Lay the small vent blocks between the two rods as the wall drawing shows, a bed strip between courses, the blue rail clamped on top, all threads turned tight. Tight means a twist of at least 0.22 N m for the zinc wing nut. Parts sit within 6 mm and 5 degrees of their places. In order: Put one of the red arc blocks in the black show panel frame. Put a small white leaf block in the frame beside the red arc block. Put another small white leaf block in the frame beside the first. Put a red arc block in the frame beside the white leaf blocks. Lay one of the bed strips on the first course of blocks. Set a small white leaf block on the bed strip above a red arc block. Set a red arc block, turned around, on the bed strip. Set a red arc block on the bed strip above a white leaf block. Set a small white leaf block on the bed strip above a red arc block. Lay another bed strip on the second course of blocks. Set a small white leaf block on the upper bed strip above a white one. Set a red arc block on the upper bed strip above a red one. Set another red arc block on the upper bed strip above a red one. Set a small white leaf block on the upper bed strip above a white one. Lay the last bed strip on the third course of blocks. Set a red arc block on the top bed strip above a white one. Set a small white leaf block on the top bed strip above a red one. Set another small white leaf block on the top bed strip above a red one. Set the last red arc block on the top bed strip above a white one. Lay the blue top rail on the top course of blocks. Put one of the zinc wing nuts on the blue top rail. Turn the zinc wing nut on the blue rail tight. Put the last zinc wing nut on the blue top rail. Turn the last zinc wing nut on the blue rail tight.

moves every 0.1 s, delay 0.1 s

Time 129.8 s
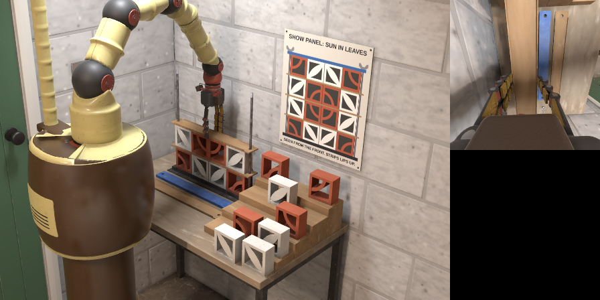C524 R493748850500600499431499428057e453601790

hold
hold
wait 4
R500498499500500500517
hold
hold
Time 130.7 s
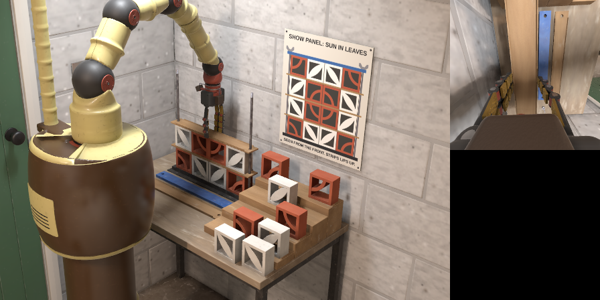C524 R493748850500600499431499428057e453601790

hold
hold
hold
hold
R500494498501500500500
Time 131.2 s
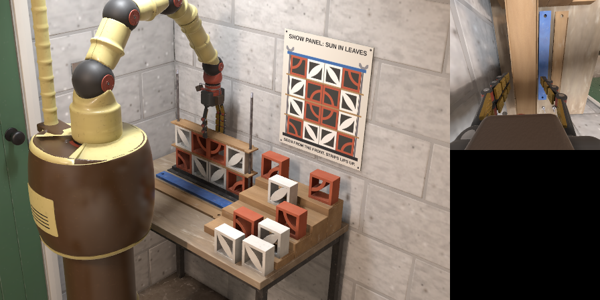C524 R493748850500600499431499428074e453601790

R500489498
R500483494
R500480489500500500494
R502482477
R504488462499500500500
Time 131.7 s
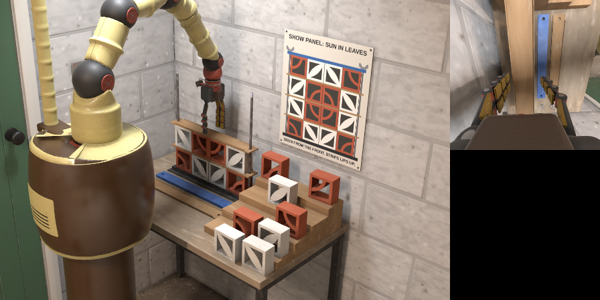C524 R493741846500600500431500428074e452594786

R506496450
R507500446
R506505444
R506507445
R506509445
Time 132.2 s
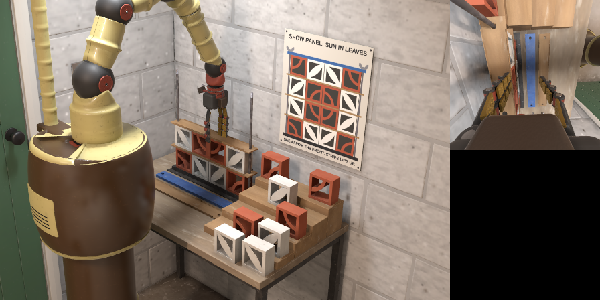C524 R496742818500600500431500428068e455587773

R506509445
R507509445
R507510444
R506510444499501500500
R506510445
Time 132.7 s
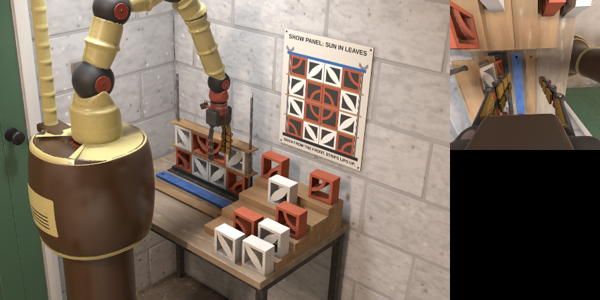C524 R499748790500600500430500428068e462585760

R506510445
R507511445
R507511445
R506511445
R506511445
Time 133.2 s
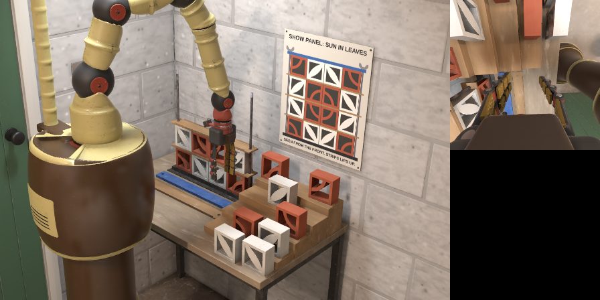C524 R503754761499600500430500429068e470587745

R506512445
R505513445
R506513446
R506515448
R506517451
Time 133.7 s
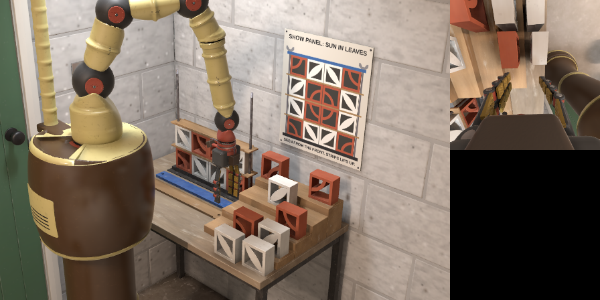C524 R506762733499600500430500429068e478592727

R504519459
R503520468
R501519481
R500517492
R501510498
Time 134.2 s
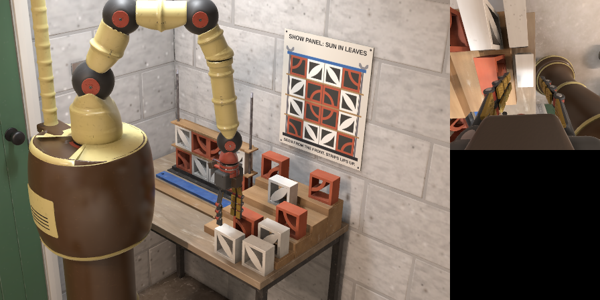C524 R507772718499600500430499429068e484601717

R499504500
hold
hold
hold
hold
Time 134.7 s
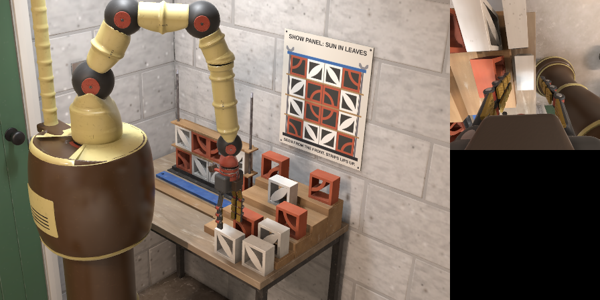C524 R507774718500600499430499429068e485602718

hold
R498498501
hold
R498498501
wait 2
R499505500501501500500
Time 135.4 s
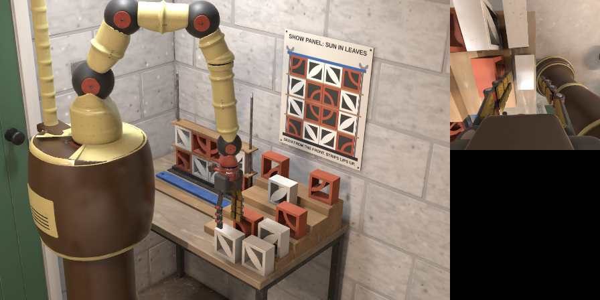C524 R507774719500600499430499429068e485602718

R499513500
R498521499
R499523500
R498520500
R498513500
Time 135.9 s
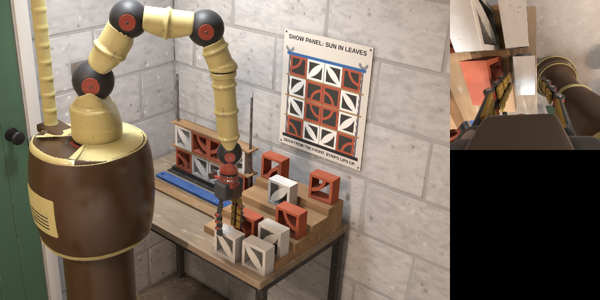C524 R507783719499600500429499429068e489612718

R498505500
hold
hold
R499498500500500499470
hold
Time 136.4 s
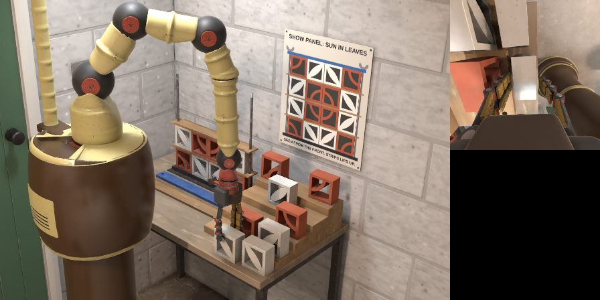C524 R507786719500600500429500429068e490613718

hold
hold
hold
hold
hold
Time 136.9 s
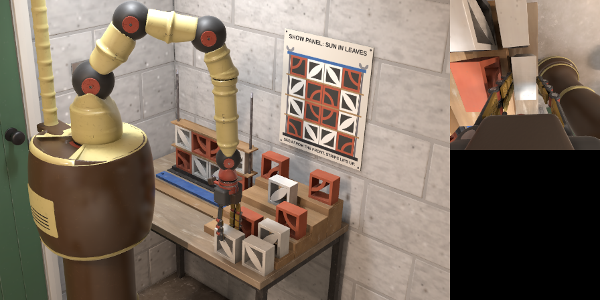C524 R507786719500600500429500429049e490613718

hold
hold
hold
R499498500
R499492500
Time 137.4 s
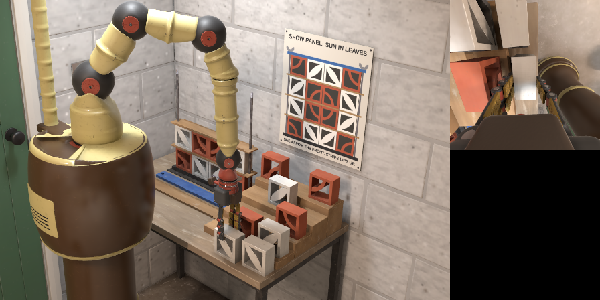C524 R507786719500600500429500429049e490613718

R499485501
R497473504
R493463508500501500500
R489456515
R486453522500501500500
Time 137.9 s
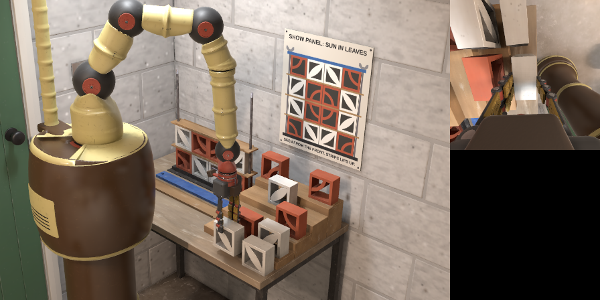C524 R505775721500600500429500430048e483600720

R484453527500501500500
R485455531500502501500
R487458535
R490461539500501500500
R493465543500500500500
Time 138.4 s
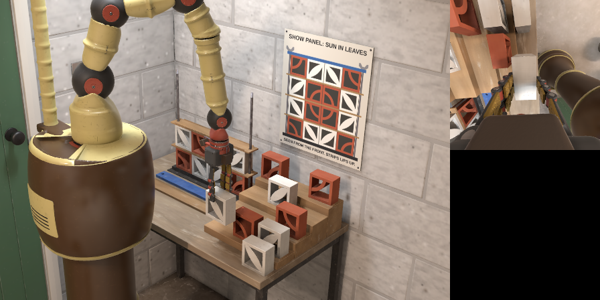C524 R498753737500600499427499432048e469581731

R495469547
R499473550501499500500
R501476551
R503478552501499500500
R504478552
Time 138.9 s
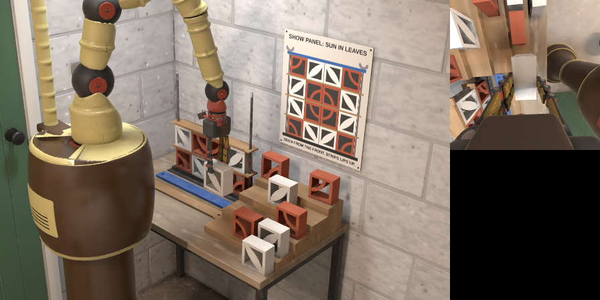C524 R498739762500600499428499431048e459574744

R503479552500498500500
R504479552
R504480552501499499500
R505479553502499499500
R505480552501499500500
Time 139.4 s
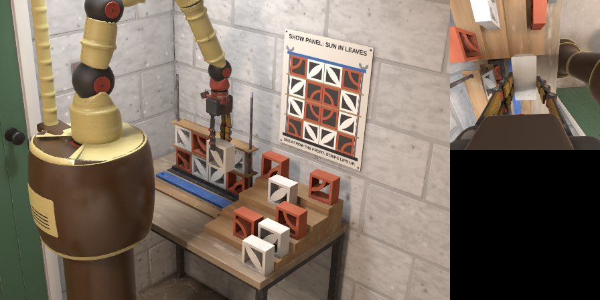C524 R500730789500600499429499429048e454573755

R507479552501499500500
R510480551
R513480550501499499500
R518483545
R523486539501499499500
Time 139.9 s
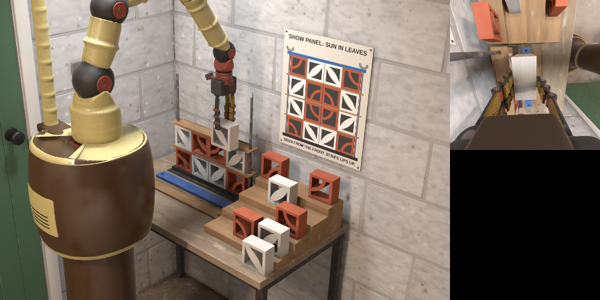C524 R505721816500600499430499428048e454576766

R525494528
R523500518
R515506508
R507507502
R501504499
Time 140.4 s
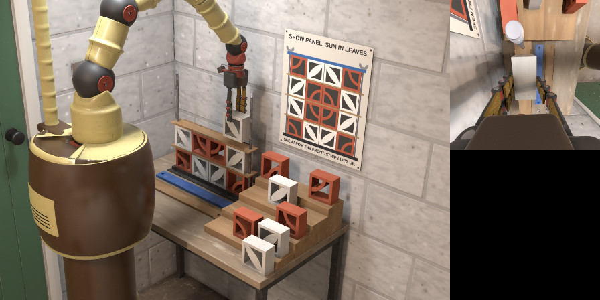C524 R516723828500600499431499428048e460583772

hold
hold
hold
hold
hold
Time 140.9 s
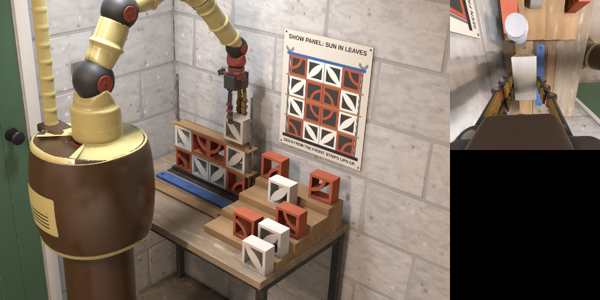C524 R516724828500600499431500428048e460584772

R501496497
hold
hold
R500496498
hold
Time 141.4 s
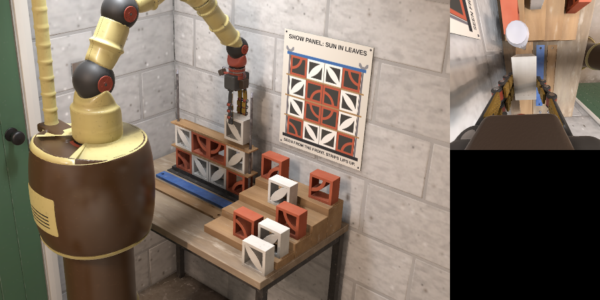C524 R516724828500600499431500428048e460584772

hold
R502499496
R504501494
R505502493
R505502494
R503502495
R501503497
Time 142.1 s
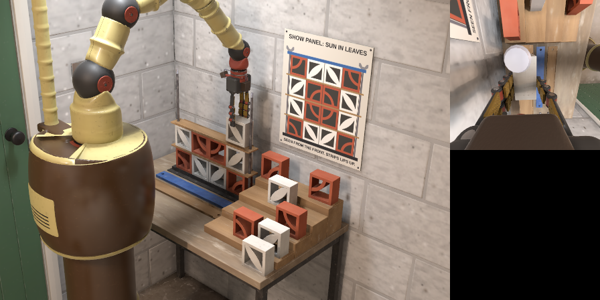C524 R518727826500600499431500428048e462585772

R500502498
R499501498
hold
hold
R500496499
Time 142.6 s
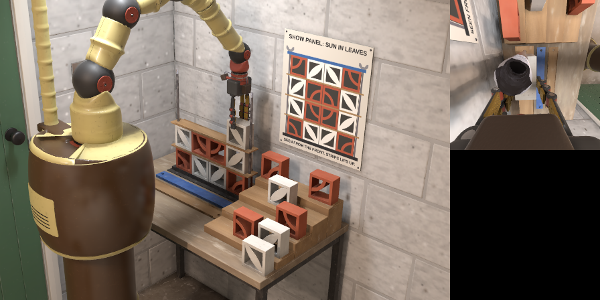C524 R518728826500600500431500428048e463586772

hold
hold
hold
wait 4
R500498498500500500517
hold
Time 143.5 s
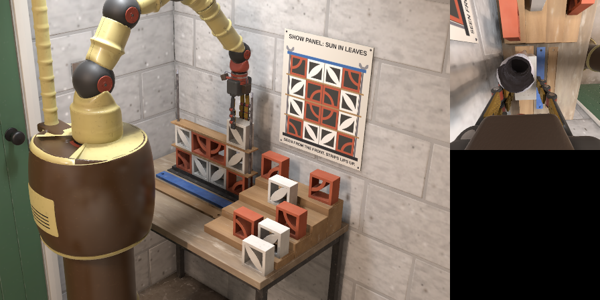C524 R518728826500600499431500428048e463586772

hold
hold
hold
hold
R499498498
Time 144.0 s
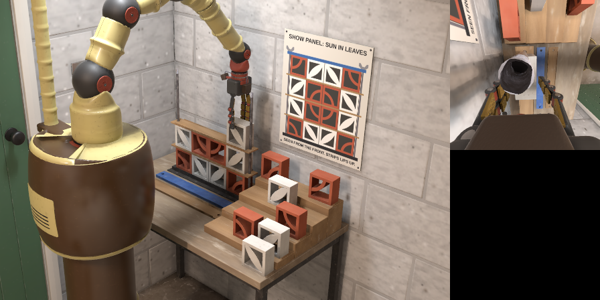C524 R518728826500600499431500428066e463586772

R499492498
R499484498
R499473496500498500500
R498468493500494500503
R497472487500487500500
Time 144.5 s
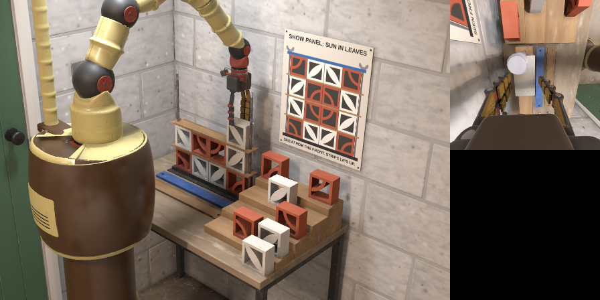C524 R518721825500600499432500426066e460580769

R495481480500480501500
R493490474500474501500
R493496471500470500500
R494501468499468500500
R495503468499468500500
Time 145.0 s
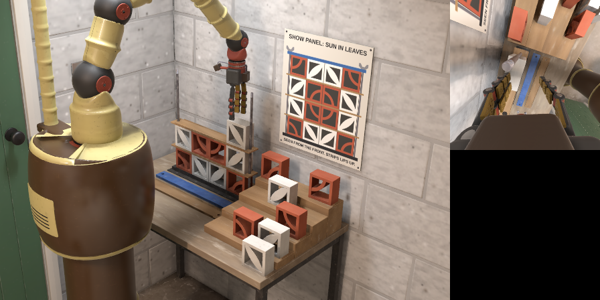C524 R515714813500600500470500405069e456573761

R497506467500468500500
R500508466500468500500
R502511465499468500500
R503512465499468500500
R504514465499468500500
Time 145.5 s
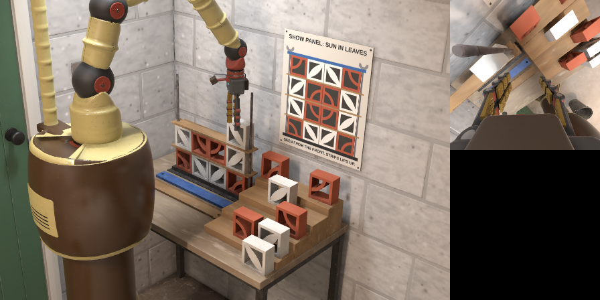C524 R514719796500600500528500404069e457572753

R505515465500468500500
R506516464500468500500
R506517464500468500500
R507516465499468499500
R506517464499468499500
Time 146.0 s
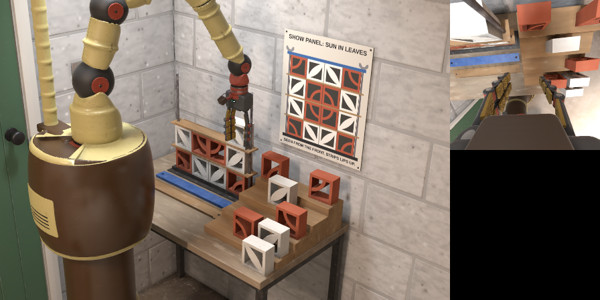C524 R518728778500600501577501436069e463575747

R506518464499468500500
R506518465500468500500
R507517465500468499500
R507518465500468499500
R506518465499468499500
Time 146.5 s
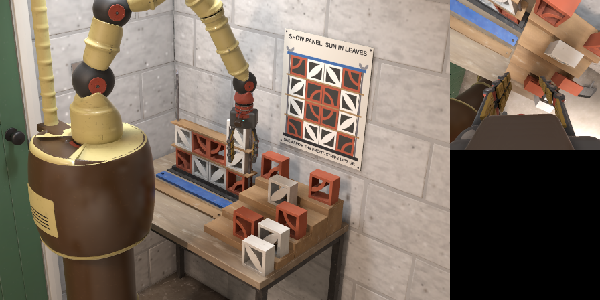C524 R521738760500600501599500490069e471580739

R507519465499468499500
R507520465500468499500
R506523465500469500500
R507526467499470499500
R506529470499472499500
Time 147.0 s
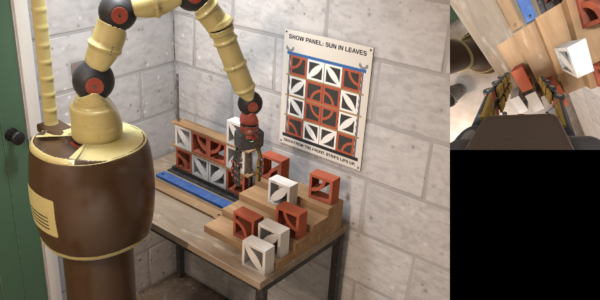C524 R525750741499600501589500546069e480589729

R504530477499478499500
R502528484499485499500
R500522492500492499500
R499515498500497499500
R499506500
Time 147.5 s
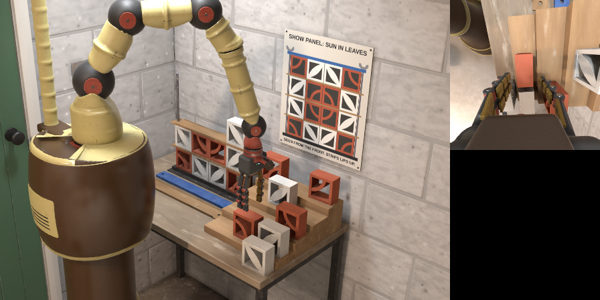C524 R527765732499600501571500570069e487600726

hold
hold
hold
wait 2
R498499501
R497498502
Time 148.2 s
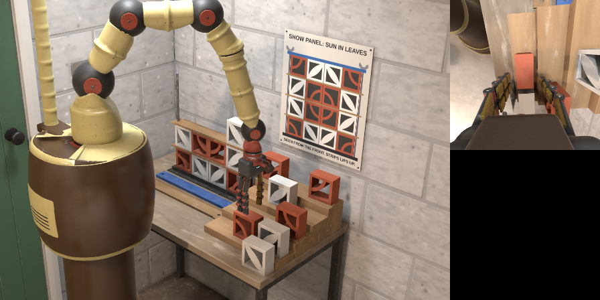C524 R527766732500600500571500570069e487600726

hold
R498498500
hold
hold
R499505500
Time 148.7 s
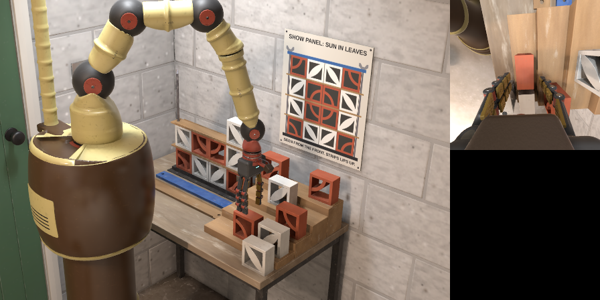C524 R527766732500600500571500570069e487600726

R499513500
R498521500
R499524500
R499520500
R499513499500500500500
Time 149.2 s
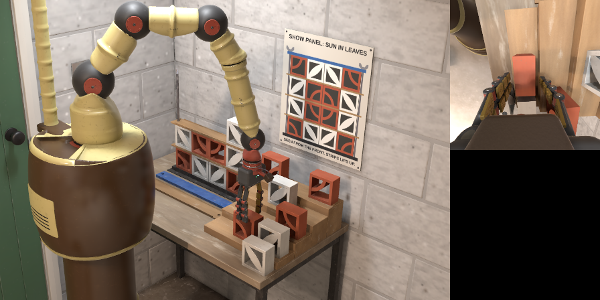C524 R527777732499600500571500570069e491609727

R499504500
R497500500
hold
R499499500500500500469
R499499500
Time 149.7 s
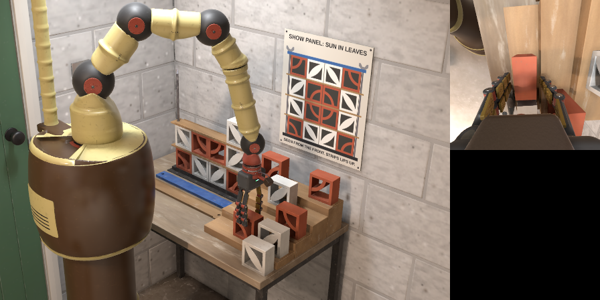C524 R527779732499600500571500570069e492610727

hold
hold
hold
hold
hold
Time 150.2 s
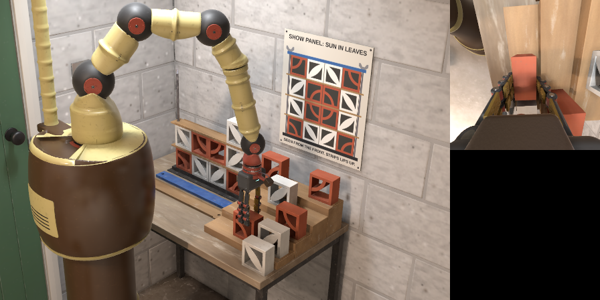C524 R527779732499600500571500570049e492611727

hold
hold
hold
R499497500
R499492500
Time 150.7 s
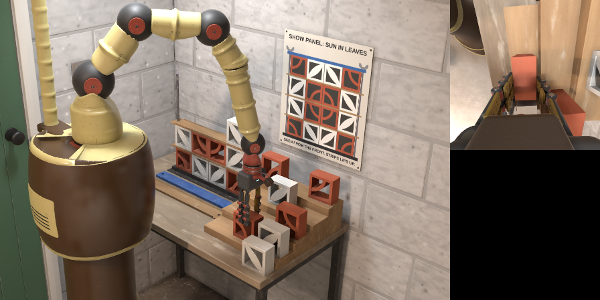C524 R527779732499600500571500570048e492610727

R498484501
R496473506500499499500
R491465512
R486462524
R482463534
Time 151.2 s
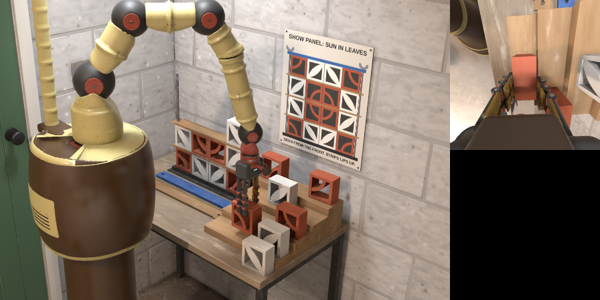C524 R524766737500600500571500571048e485599730

R480467541
R480469544
R480472545501499501500
R480473545
R479474546
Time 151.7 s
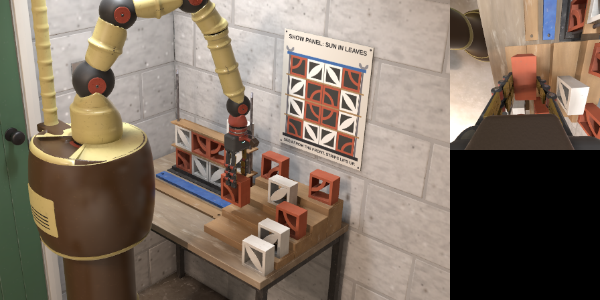C524 R514752760500600500570500571048e473587743

R479475547
R480475548500499500500
R479476547
R479476548
R479476548
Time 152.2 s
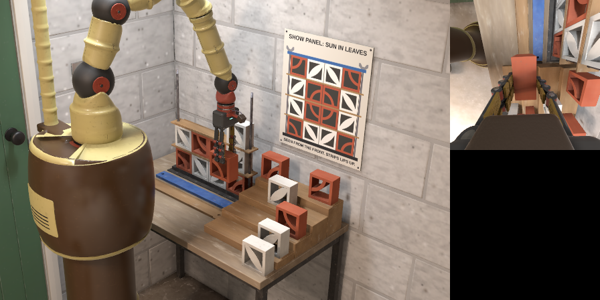C524 R503740785500600499569501572048e461579755

R480476547
R481476547
R482476548
R482476548501499501500
R484476549
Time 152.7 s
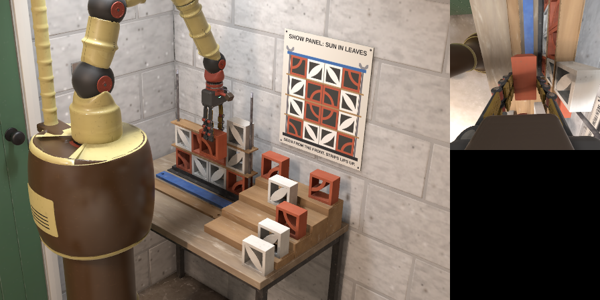C524 R493729810500600499569501572048e450575765

R487476549
R493476548
R499478545
R512482539502500500500
R522488532
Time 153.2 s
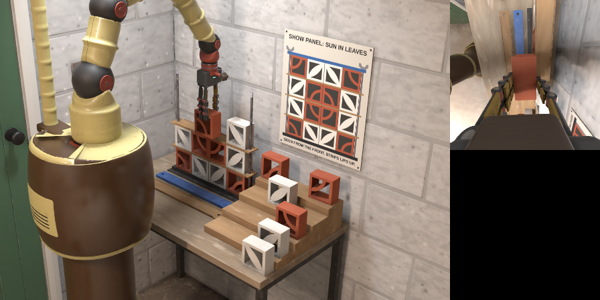C524 R491719835500600499569501573048e447576774

R526497523
R523505515
R514511506
R505510502
R500505499
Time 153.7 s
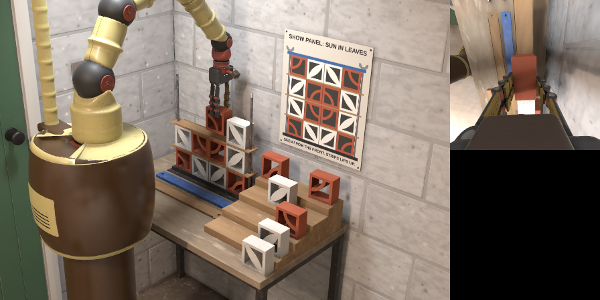C524 R501723842499600500569501573048e452584779

hold
hold
hold
hold
hold
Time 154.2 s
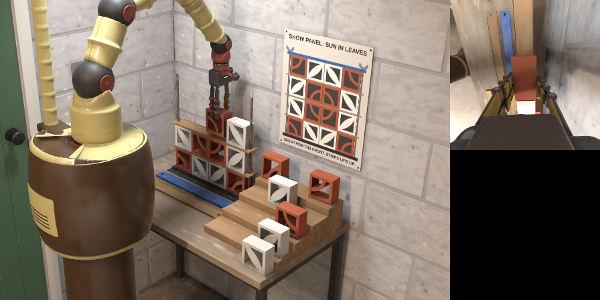C524 R501724842500600500569500573048e453584779

R500496498
R501496497
hold
hold
hold
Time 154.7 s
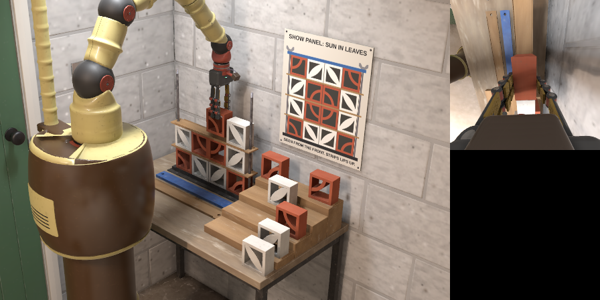C524 R501724842500600500569500573048e453584779

R502498497500501500500
R504500494
R505502493
R505503493
R503503495
R501504497
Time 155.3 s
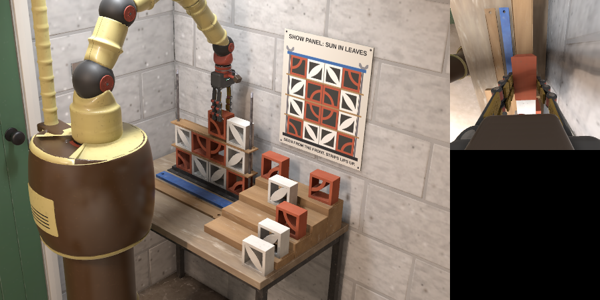C524 R503726840500600500569500572048e455586779

R500503498
R500502498
hold
hold
hold
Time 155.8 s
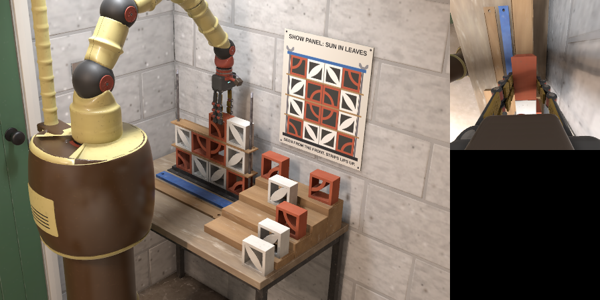C524 R504728840499600500569501572048e455587779

R499500498500500499517
hold
hold
hold
hold
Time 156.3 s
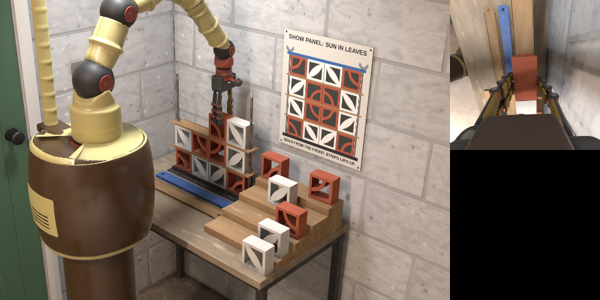C524 R504729840500600500569500572061e455587779

hold
R500494498
R500488498
R500480498
R500475497
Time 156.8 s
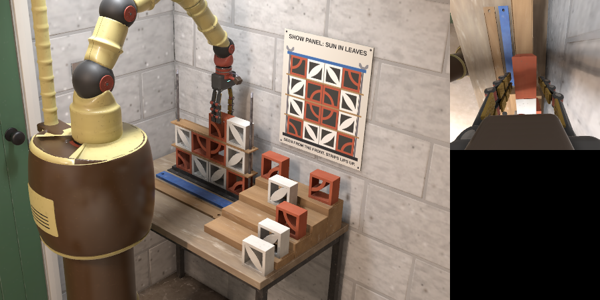C524 R503725839500600500569500572066e454584778

R501473491500500500503
R501477480
R503482467
R504488455500501501500
R506492448
